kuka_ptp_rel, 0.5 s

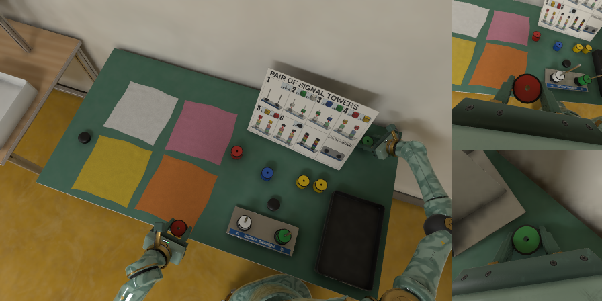R joints 75 63 -74 50 134 -56 -41, 635 -543 841, 60 28 -75, 44 -90 1, 49. L joints 105 80 -73 127 119 -76 31, 478 264 1075, 51 -43 -75, -65 -76 0, 49. Torso joints 252. Base. Camera 342 155 2005, 34 -10 -94, -28 -96 0

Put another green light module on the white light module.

R: PTP_REL {A1 3.92, A2 11.66, A3 0.98, A4 16.43, A5 -2.24, A6 -4.66, A7 9.77}
R: GRIP(43.7)
L: GRIP(43.7)
